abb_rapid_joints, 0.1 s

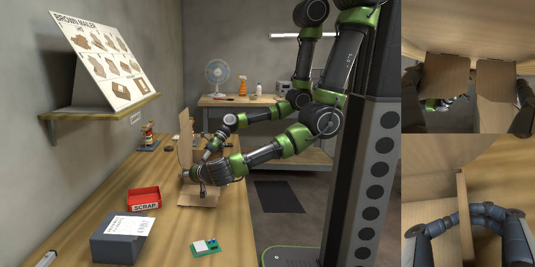R joints -7 -4 81 48 -44 62, 560 -121 15, 62 -7 -79, -9 -100 2, 4, tips 0 -13 127, 12 9 129, -12 9 129. L joints 10 6 63 77 -52 150, 526 97 41, 0 -87 -50, 100 0 -1, 126, tips 0 92 134, 12 -79 142, -12 -83 139. Torso joints 738. Base. Camera 453 1033 498, 8 -96 -28, -100 -8 -1
T_ROB_R: MoveAbsJ [-7.4,-3.7,81.1,48.0,-44.1,62.3], vmax, fine, tool0;
T_ROB_R: g_MoveTo 4.4;
T_ROB_R: Set_thumb [0.0,-12.6,126.6];
T_ROB_R: Set_index [11.5,8.7,128.9];
T_ROB_R: Set_middle [-11.5,9.0,128.9];
T_ROB_L: MoveAbsJ [10.4,5.9,63.1,76.8,-52.0,150.5], vmax, fine, tool0;
T_ROB_L: g_MoveTo 126.1;
T_ROB_L: Set_thumb [0.0,92.0,133.7];
T_ROB_L: Set_index [11.5,-79.4,142.1];
T_ROB_L: Set_middle [-11.5,-82.6,139.4];
Set_torso [737.6];
Set_base [0.0,0.0,0.0];

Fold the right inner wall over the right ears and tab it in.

T_ROB_R: MoveAbsJ [-8.5,-3.2,78.5,46.6,-41.2,62.9], vmax, fine, tool0;
T_ROB_R: g_MoveTo 0.0;
T_ROB_R: Set_thumb [0.0,-10.6,126.6];
T_ROB_R: Set_index [11.5,5.0,127.9];
T_ROB_R: Set_middle [-11.5,5.7,128.6];
T_ROB_L: MoveAbsJ [10.3,6.1,63.2,76.6,-52.1,150.8], vmax, fine, tool0;
T_ROB_L: Set_thumb [0.0,88.9,135.8];
T_ROB_L: Set_index [11.5,-78.8,142.3];
T_ROB_L: Set_middle [-11.5,-81.1,140.0];
Set_torso [736.5];
Set_base [0.0,-0.2,0.0];
